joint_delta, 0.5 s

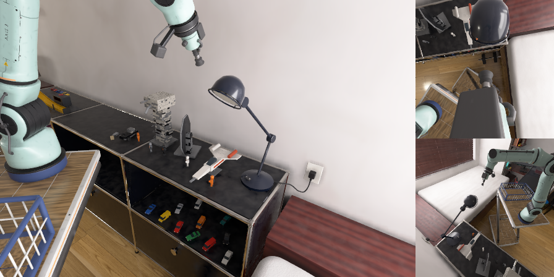R joints 105 13 -2 84 31 69 -74, 134 -594 570, 37 -38 -85, -67 -74 4, 40. Camera -515 -500 695, 87 -16 -47, -17 -99 3

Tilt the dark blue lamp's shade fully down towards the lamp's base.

R482503497567615338589500
